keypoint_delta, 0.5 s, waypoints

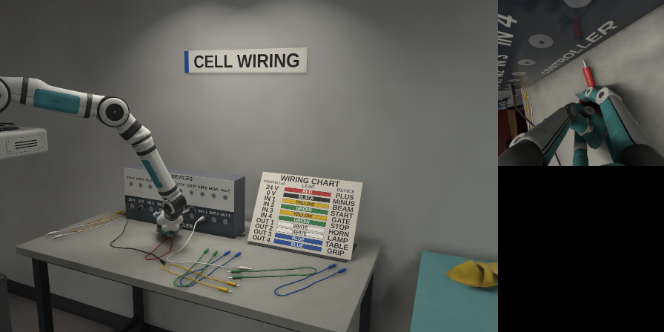R -344 628 1659, -27 71 66, -33 57 -75, 19, tips 0 29 98, 11 -4 146, -7 -11 122, -8 8 146, -26 -8 109. Base. Camera 643, 0 20 98, 100 -1 0

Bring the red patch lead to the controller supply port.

R474500527495508490504491512t500499502i495506496m498498496r508495495l500500500
